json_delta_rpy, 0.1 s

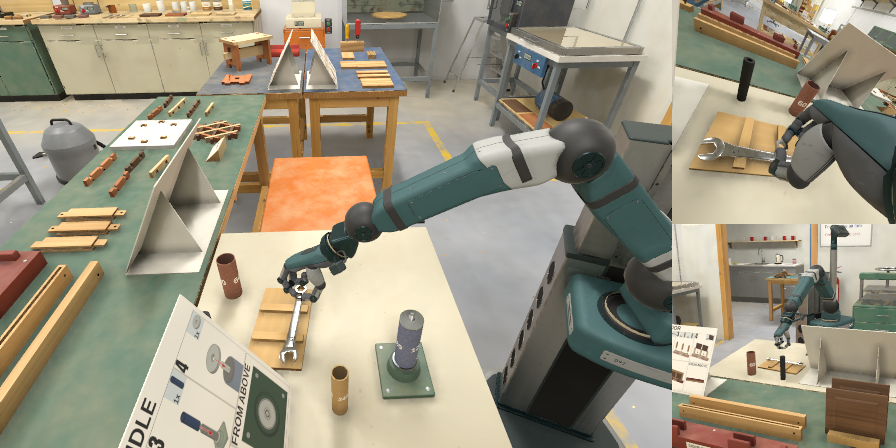R 278 -652 84, 27 -2 -96, -5 -100 1, 5, tips 18 32 107, 18 60 108, 7 45 63. Base. Camera 762 -353 695, -74 -32 -59, -39 92 -1

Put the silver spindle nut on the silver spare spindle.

{"arm": {"position": {"x": 1.9, "y": 20.1, "z": 10.3}, "rotation": {"roll": 0.0, "pitch": 0.1, "yaw": 0.6}, "grip": 0.00}}
